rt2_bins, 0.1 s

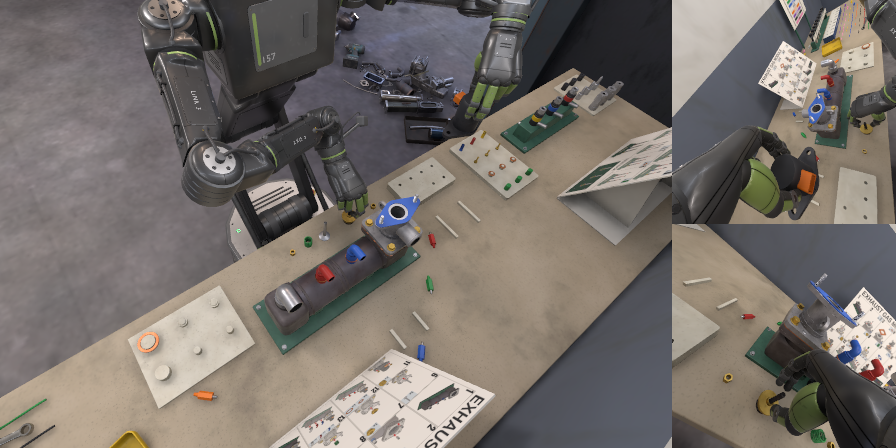R 393 -4 67, 8 -1 -100, 100 0 8, 26, tips 15 26 124, 24 67 125, 6 68 125, -10 40 66, -21 39 60. L 462 226 334, 0 0 -100, -71 70 0, 45, tips 15 -15 124, 24 -75 125, 7 -75 125, -10 -43 56, -22 -42 51. Base. Camera 769 -378 821, -40 35 -85, 58 81 6

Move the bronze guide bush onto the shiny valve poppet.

0 128 128 128 129 132 128 174 128 125 128 128 131 128 128 131 128 128 128 128 128 128 128 128 128 128 128 128 128 175 128 128 128 128 128 128 128 128 128 128 128 128 128 128 128 128 128 128
